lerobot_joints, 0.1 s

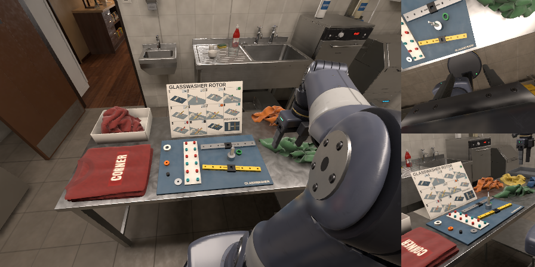R joints 30 5 91 0 84 -30, 346 -166 307, 0 0 -100, 0 -100 0, 69. Torso joints 527. Base. Head -6 45. Camera 21 145 706, 70 -7 -71, -10 -100 0
{"j1.pos": 30.1, "j2.pos": 4.9, "j3.pos": 91.5, "j4.pos": -0.1, "j5.pos": 83.8, "j6.pos": -30.1, "grip.pos": 63, "t1.pos": 527.4, "forward.pos": 0.0, "left.pos": 0.0, "turn_left.pos": 0.0, "pan.pos": -5.5, "tilt.pos": 45.0}

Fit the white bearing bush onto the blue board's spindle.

{"j1.pos": 21.1, "j2.pos": 6.6, "j3.pos": 94.3, "j4.pos": 0.3, "j5.pos": 79.2, "j6.pos": -21.2, "grip.pos": 47, "t1.pos": 527.4, "forward.pos": 0.0, "left.pos": -0.1, "turn_left.pos": 0.0, "pan.pos": -5.5, "tilt.pos": 45.0}
